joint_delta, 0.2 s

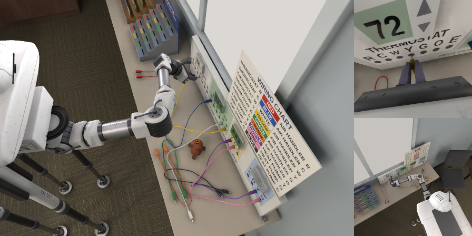R joints 7 100 -101 98 -128 72 90, 797 370 876, 70 14 -70, 20 -98 0, 11. Torso joints 569. Base. Camera 609 -462 1850, 6 52 -85, 99 -12 0

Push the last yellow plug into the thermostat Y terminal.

R494497500478502491486489 B500500500
